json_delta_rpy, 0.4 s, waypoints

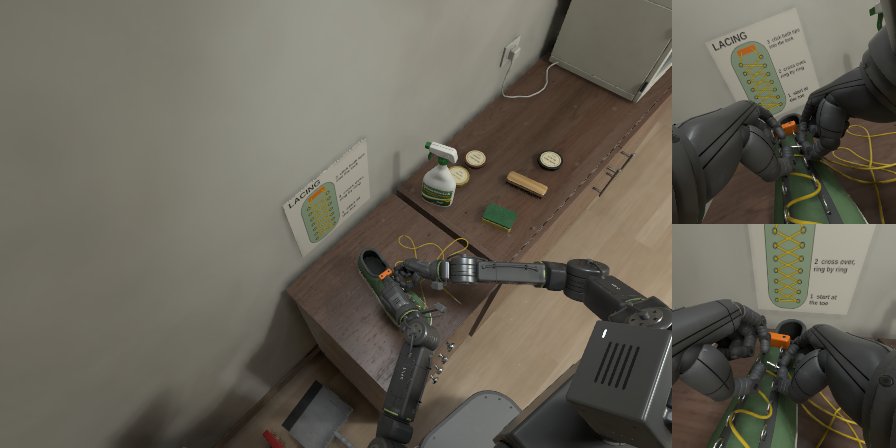R 556 -13 93, 11 66 -74, 99 -3 12, 0, tips 14 33 90, 16 44 92, 5 37 57, -8 35 50, -18 34 45. L 549 5 109, 48 -34 -81, -88 -15 -46, 5, tips 15 -27 91, 15 -52 92, 6 -36 62, -8 -33 56, -18 -33 50. Base. Camera 193 322 1295, 46 -22 -86, -59 -80 -10

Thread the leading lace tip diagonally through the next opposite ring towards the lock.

{"right": {"position": {"x": 0.0, "y": 0.1, "z": -0.1}, "thumb": {"thumb_x": 0.2, "thumb_y": 3.0, "thumb_z": -1.2}, "index": {"index_x": 0.4, "index_y": -3.0, "index_z": -1.8}, "middle": {"middle_x": 0.0, "middle_y": 0.1, "middle_z": -0.7}, "little": {"little_x": 0.3, "little_y": 0.0, "little_z": 0.1}}, "left": {"position": {"x": 7.8, "y": -5.3, "z": -12.7}, "index": {"index_x": 0.0, "index_y": 0.0, "index_z": -0.1}, "middle": {"middle_x": 0.0, "middle_y": -0.1, "middle_z": -0.7}, "ring": {"ring_x": 0.0, "ring_y": 0.0, "ring_z": 0.1}, "little": {"little_x": 0.9, "little_y": 0.7, "little_z": 0.7}}, "base": {"forward": 0.0, "left": 0.1, "turn_left": 0.0}}
